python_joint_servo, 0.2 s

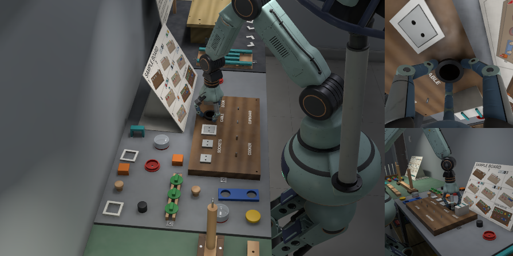R joints 35 36 115 12 24 15, 338 -256 795, -1 0 -100, 49 -87 -1, 53, tips 0 -32 146, 30 18 147, -31 18 146. Torso joints 258. Base. Camera 263 1241 1982, 8 -76 -64, -99 -10 0
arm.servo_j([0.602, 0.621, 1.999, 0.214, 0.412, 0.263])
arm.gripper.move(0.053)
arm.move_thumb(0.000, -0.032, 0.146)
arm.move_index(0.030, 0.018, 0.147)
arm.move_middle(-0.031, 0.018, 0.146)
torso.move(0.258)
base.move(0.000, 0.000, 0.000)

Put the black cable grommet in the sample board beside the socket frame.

arm.servo_j([0.600, 0.616, 1.998, 0.209, 0.417, 0.270])
arm.gripper.move(0.058)
arm.move_thumb(0.000, -0.035, 0.146)
arm.move_index(0.033, 0.020, 0.147)
arm.move_middle(-0.034, 0.020, 0.146)
